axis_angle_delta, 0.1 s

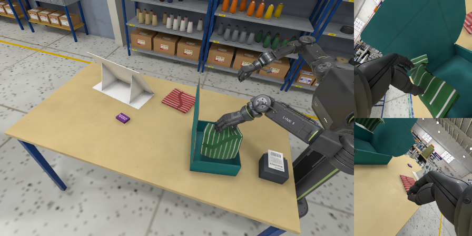R 466 -320 204, 29 11 -95, 89 32 31, 0, tips 11 34 104, 18 41 105, 3 41 105, -11 42 102, -23 44 92. L 625 178 269, 3 0 -100, -100 0 -3, 60, tips 11 -6 106, 18 -78 106, 4 -78 105, -11 -75 102, -23 -76 91. Base. Camera 835 764 906, 1 -70 -72, -99 -9 7

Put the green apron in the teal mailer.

right position: 0.0 0.0 0.0; thumb: -0.1 0.3 -0.1; index: 0.0 -0.3 -0.1; middle: 0.1 -0.1 -0.1; ring: 0.0 0.1 0.0; little: 0.0 0.0 0.0
left position: 0.5 -0.5 -5.9; gripper: 4.5; thumb: 0.2 -2.8 -0.4; index: -0.1 1.9 0.0; middle: 0.0 1.0 -0.1; ring: 0.0 0.0 0.0; little: 0.0 0.0 0.0
